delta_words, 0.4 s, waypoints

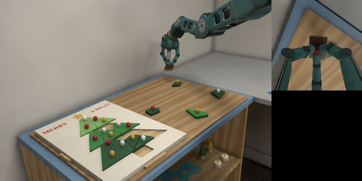R 152 448 1420, -5 98 17, 72 15 -68, 10, tips 0 -14 152, 12 7 152, -11 6 152. Base. Camera 566, -2 39 92, 100 6 0

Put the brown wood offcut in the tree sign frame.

R left 33 down 1 near 42 tipaway 1 ccw 22 tipright 4 close 10t500512493i484491490m516491491 B500500500
